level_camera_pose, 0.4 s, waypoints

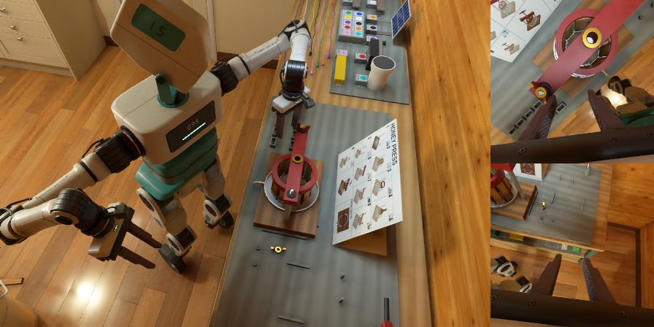R -243 855 322, 49 87 -8, -16 0 -99, 44. L 151 909 807, 0 100 -1, -77 0 -64, 64. Base. Camera 1178, 0 81 59, 100 0 0
R439714331549587492484500401044 L538727452500600499423500436064 B500500500

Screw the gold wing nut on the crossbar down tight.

L547727457500600500430500428064
